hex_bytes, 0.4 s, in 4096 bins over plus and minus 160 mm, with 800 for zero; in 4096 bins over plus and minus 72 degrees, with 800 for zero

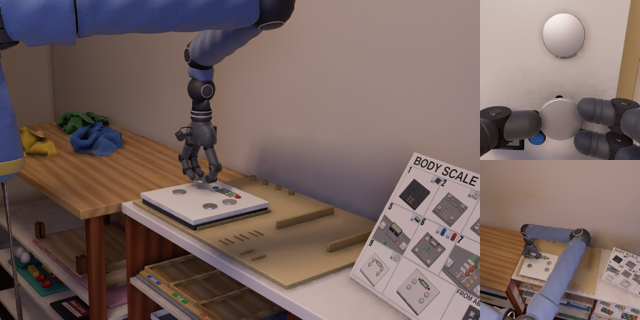R -103 522 1729, 0 100 2, -61 -2 79, 28, tips 0 -27 158, 15 23 160, -15 23 160. Base. Camera 588, 0 26 97, 100 -2 0

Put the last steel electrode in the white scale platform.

8707EA8B87FA80D800EA08007F380F800800800800800800800800800
